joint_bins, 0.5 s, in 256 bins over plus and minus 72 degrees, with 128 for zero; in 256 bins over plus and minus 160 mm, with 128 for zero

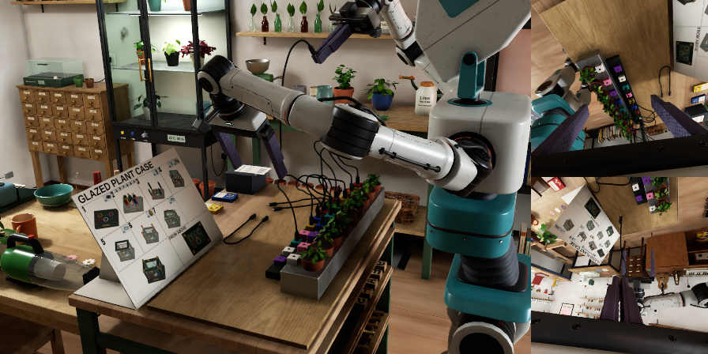R joints 124 28 -66 93 108 -72 -159, 430 51 535, 41 70 -58, -86 51 0, 4. L joints 127 51 -115 67 -42 102 98, 483 304 318, -10 -46 -88, 98 -20 0, 120. Torso joints 403. Base. Camera -57 1386 721, 41 -85 -33, -90 -43 -3

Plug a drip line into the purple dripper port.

131 121 127 130 126 131 137 0 128 128 128 128 128 128 128 238 128 128 128 128
